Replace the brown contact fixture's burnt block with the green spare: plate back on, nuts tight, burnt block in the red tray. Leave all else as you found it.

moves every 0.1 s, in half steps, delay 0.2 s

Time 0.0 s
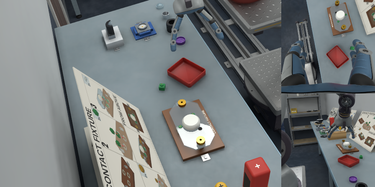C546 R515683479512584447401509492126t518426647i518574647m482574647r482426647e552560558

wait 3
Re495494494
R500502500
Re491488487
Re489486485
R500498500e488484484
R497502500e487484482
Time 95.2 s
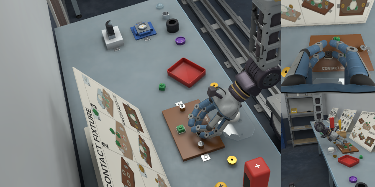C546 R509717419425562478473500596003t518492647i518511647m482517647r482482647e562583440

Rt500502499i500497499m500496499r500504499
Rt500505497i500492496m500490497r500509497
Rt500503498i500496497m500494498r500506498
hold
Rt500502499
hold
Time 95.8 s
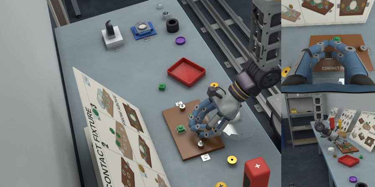C546 R509717419425562479473500596000t518495646i518507646m482516647r482484647e562583440

hold
R500498500
R500492500
R500478500
R500464503
R498456524500502500500
R493460552
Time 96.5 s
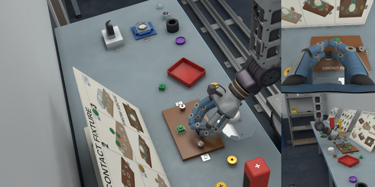C546 R509714419425562478472500596000t518495646i518508646m482516647r482484647e562581440

R490474581499502498500
R486490604497504500500
R486500614497506500500
R487500615500506500500
R485500617
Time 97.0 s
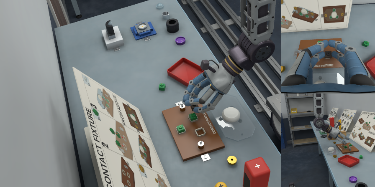C546 R506707439424562480475501597000t518495646i518508646m482516647r482484647e556573451

R484500615500504500500
R486502614500506500500
R487502613501506502500
R489504604503506500500
R489506587503506500500
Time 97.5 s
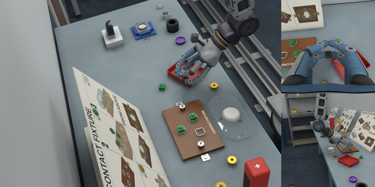C546 R502707472423562484480501598000t518495646i518508646m482516647r482484647e538574478

R493510552
R497514520
hold
R500504500
hold
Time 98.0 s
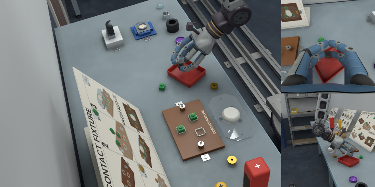C546 R500710485423562486482500598000t518495646i518508646m482516647r482484647e533577489

Rt500502499
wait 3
R500506500
R500514500
R500528500
R500536500
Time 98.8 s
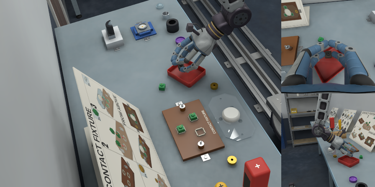C546 R500711485423562486482500598000t518495646i518507646m482516647r482484647e533577489

R500536500
R500528500
R500520500
R497510500
R500504500
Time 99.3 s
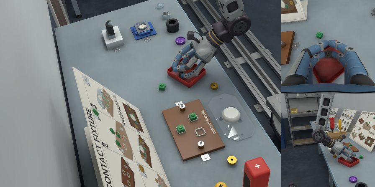C546 R500719485423562486482500598000t518495646i518507646m482516647r482484647e530586488

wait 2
Ri500497499
Rt500497500i500501500m500497499r500502499
Rt500489501i500509501m500502500r500498500
Rt500485500i500514500m500505500r500495500
Rt500487500m500505500r500494500
Rt500493500i500508500m500504500r500496500
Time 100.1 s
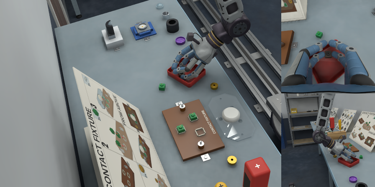C546 R500720485423562486482500598013t518485647i518514646m482518647r482482647e530587488

hold
hold
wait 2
R500492500
R500480500
R499462498
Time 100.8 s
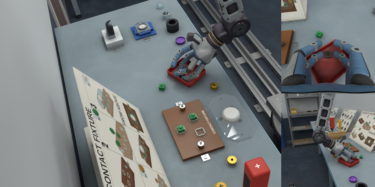C546 R500719485423562486482500598028t518478647i518522646m482522647r482478647e530587488

R492450496500504500500
R470450482500514500500
R444462466500526500500
R427480454500536500500
R426498452500538500500
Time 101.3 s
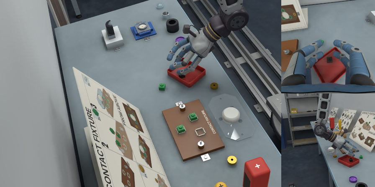C546 R495709482422562492489500599028t518478647i518522646m482522647r482478647e534576486

R446520463500528500500
R468534479500518500500
R486532491
R495522496
R500510500500500500500
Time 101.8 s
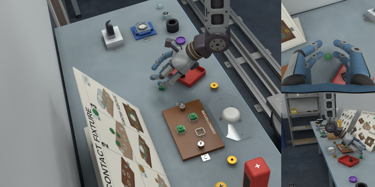C546 R481712474422562511514500599028t518478647i518522646m482522647r482478647e539577472

hold
R500500500
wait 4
R500504500t500501500i500499500m500499500
R500510500
R500518500
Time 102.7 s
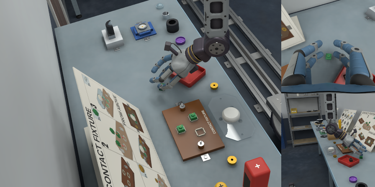C546 R481714474423562511514500599028t518478647i518522646m482522647r482478647e539580472

R503522500
R503522500
R500518500t500502500i500499500m500498500r500502500
R497512500t500505500i500496500m500495500r500505500
R500506500t500505500i500496500
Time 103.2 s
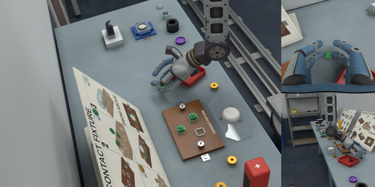C546 R482719474423562511514500599026t518479647i518521646m482521647r482478647e538585471

Rt500505500i500496500m500495500r500505500
Rt500505500i500496500m500495500r500505500
Rt500505500i500496500m500499500r500501500
Rt500505500i500496500
Rt500505500i500496500
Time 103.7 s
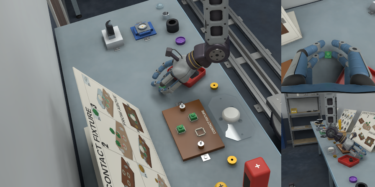C546 R482720474422562511514500599014t518486647i518516646m482517647r482483647e537586471

Rt500505500i500496500
Rt500505500i500496500
Ri500495500
Ri500495500
Ri500495500
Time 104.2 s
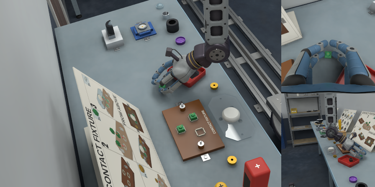C546 R482720474423562511514500599001t518494647i518511646m482517647r482482647e537586471

Rt500502499i500497499m500496499r500504499
Rt500505498i500495497m500493498r500507498
hold
hold
R500492500i500495498
R500480500
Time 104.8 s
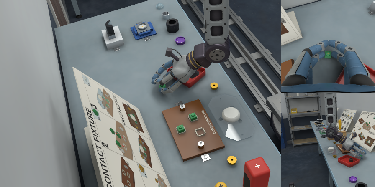C546 R482720474423562511514500599000t518496647i518508646m482516647r482483647e537586471

R502460499
R503446490
R516448464500492500500
R531458433500484500500t500503498i500495498
R545478408500480500500
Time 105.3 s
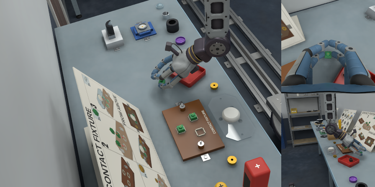C546 R482713473423562511514500599000t518496647i518508646m482516647r482483647e539579471

R550492395500478500500
R554500390500476500500i500496498
R554500390500474500500
R553500388500474500500
R552502391500474500500t500503499
